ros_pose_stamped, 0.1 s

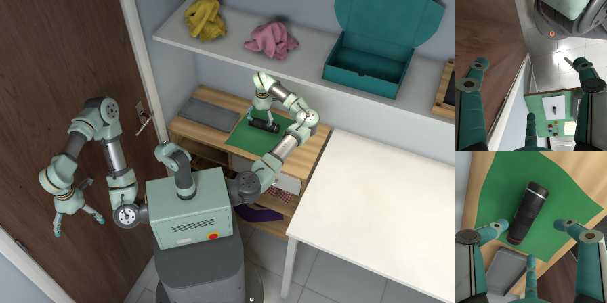R 518 -397 97, 0 0 -100, -78 63 0, 85, tips 0 -50 146, 43 25 146, -44 26 146. L 15 369 345, 3 6 -100, -37 -93 -7, 142, tips 0 82 147, 71 -41 147, -71 -41 147. Base. Camera -791 -39 1579, 61 -9 -79, -20 -98 -5
right_pose: {position: {x: 0.5176, y: -0.3966, z: 0.0973}, orientation: {x: 0.431, y: -0.902, z: 0.001, w: 0.000}}
right_gripper: {position: 0.0850}
right_thumb: {thumb_x: 0.0000, thumb_y: -0.0504, thumb_z: 0.1464}
right_index: {index_x: 0.0433, index_y: 0.0251, index_z: 0.1465}
right_middle: {middle_x: -0.0442, middle_y: 0.0255, middle_z: 0.1464}
left_pose: {position: {x: 0.0154, y: 0.3692, z: 0.3451}, orientation: {x: -0.982, y: 0.187, z: -0.010, w: 0.033}}
left_gripper: {position: 0.1421}
left_thumb: {thumb_x: 0.0000, thumb_y: 0.0820, thumb_z: 0.1466}
left_index: {index_x: 0.0711, index_y: -0.0410, index_z: 0.1465}
left_middle: {middle_x: -0.0711, middle_y: -0.0410, middle_z: 0.1465}
base: {forward: 0.0000, left: 0.0000, turn_left: 0.000}

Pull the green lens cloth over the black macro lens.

right_pose: {position: {x: 0.5173, y: -0.3963, z: 0.0976}, orientation: {x: 0.426, y: -0.905, z: -0.001, w: 0.001}}
right_gripper: {position: 0.0852}
right_thumb: {thumb_x: 0.0000, thumb_y: -0.0498, thumb_z: 0.1460}
right_index: {index_x: 0.0436, index_y: 0.0254, index_z: 0.1465}
right_middle: {middle_x: -0.0441, middle_y: 0.0254, middle_z: 0.1468}
left_pose: {position: {x: 0.0155, y: 0.3692, z: 0.3452}, orientation: {x: -0.982, y: 0.187, z: -0.010, w: 0.033}}
base: {forward: 0.0001, left: 0.0001, turn_left: 0.000}
